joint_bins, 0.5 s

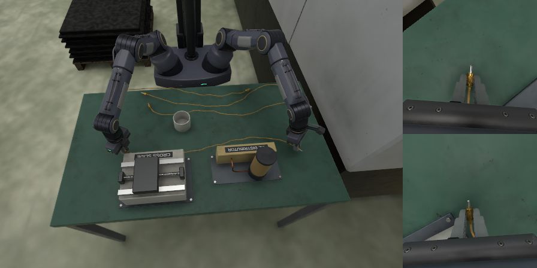R joints -3 55 -33 54 8 70 97, 619 -346 892, 0 0 -100, -90 43 0, 12. L joints 11 53 -10 51 -26 54 39, 668 447 895, 24 25 -94, 73 -69 0, 12. Torso joints 487. Base. Camera 1095 -37 1785, -51 5 -86, 9 100 0

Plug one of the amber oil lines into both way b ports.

125 116 138 134 115 133 77 0 118 107 131 159 124 119 118 0 128 128 128 128
